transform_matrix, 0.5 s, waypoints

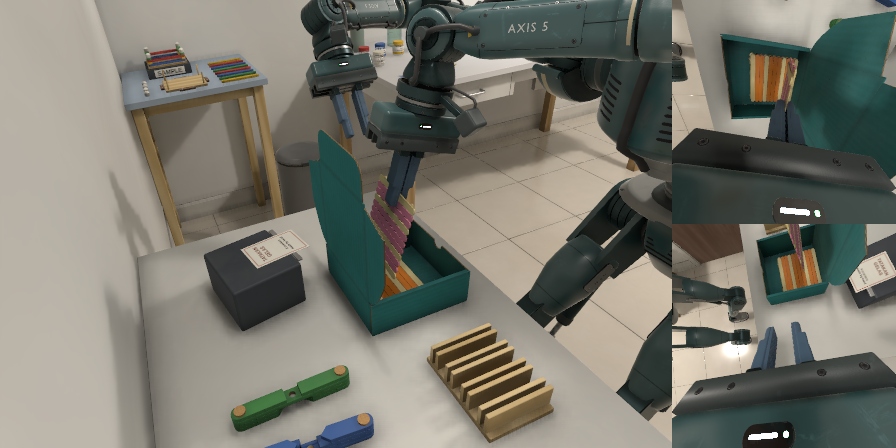R 511 -227 189, -2 59 -81, 100 5 1, 22. L 542 -15 172, 27 0 -96, 96 -4 27, 1. Base. Camera 789 480 494, -25 -80 -55, -93 35 -7
right matrix: -0.042 0.999 -0.020 0.511 0.804 0.046 0.593 -0.227 0.593 0.009 -0.805 0.189; gripper: 0.022
left matrix: 0.042 0.963 0.267 0.542 0.999 -0.042 -0.004 -0.015 0.007 0.267 -0.964 0.172; gripper: 0.001
base: 0.000 0.000 0.000

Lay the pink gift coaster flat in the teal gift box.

left matrix: -0.037 0.959 0.281 0.542 0.999 0.037 0.005 -0.027 -0.005 0.281 -0.960 0.172; gripper: 0.000
